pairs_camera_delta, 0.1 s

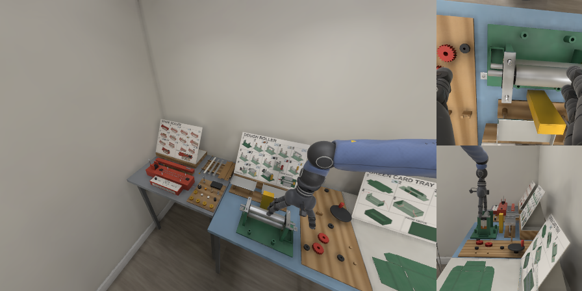R 329 328 665, -3 83 55, -92 -23 31, 152, tips 0 -92 177, 15 90 178, -15 90 178. Base. Camera 828, 0 -83 -56

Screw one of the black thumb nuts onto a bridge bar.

position x=+3 y=-5 z=-5 rotation rx=+0.0 ry=-2.1 rz=-1.3 grip=-14 thumb thumb_x=+0 thumb_y=+12 thumb_z=+0 index index_x=+0 index_y=-12 index_z=+0 middle middle_x=+0 middle_y=-12 middle_z=+0 | base forward=+0 left=+0 turn_left=+0.0
